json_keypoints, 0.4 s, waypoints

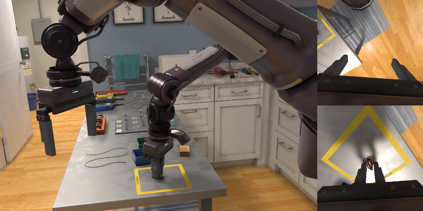R 530 -79 18, 10 0 -99, 0 100 0, 17. L 553 224 242, 0 0 -100, 0 100 0, 110. Camera 88 642 472, 49 -83 -26, -87 -50 -4
{"right": {"points": [517.4, -79.0, 137.7, 529.9, -97.8, 18.4, 530.0, -60.4, 18.4]}, "left": {"points": [553.0, 223.2, 361.6, 553.4, 288.6, 241.8, 553.4, 158.6, 241.4]}}

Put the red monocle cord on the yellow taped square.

{"right": {"points": [518.4, -80.9, 141.4, 530.2, -109.9, 21.7, 529.8, -49.6, 22.2]}, "left": {"points": [553.5, 222.6, 361.7, 553.9, 287.9, 241.8, 553.9, 157.9, 241.5]}}
